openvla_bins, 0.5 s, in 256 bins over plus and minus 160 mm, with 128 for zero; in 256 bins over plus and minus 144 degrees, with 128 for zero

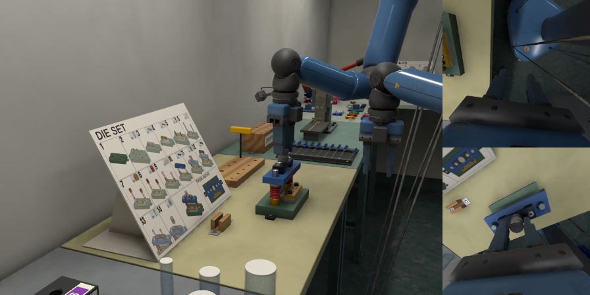R 165 2 1167, 0 97 24, 63 -19 75, 33. L 385 55 1079, 0 97 25, 92 10 -39, 44. Base. Camera 450, 0 -97 -25

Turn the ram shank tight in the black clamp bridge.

128 128 128 128 121 126 0 128 128 128 128 128 128 119 128 128 128
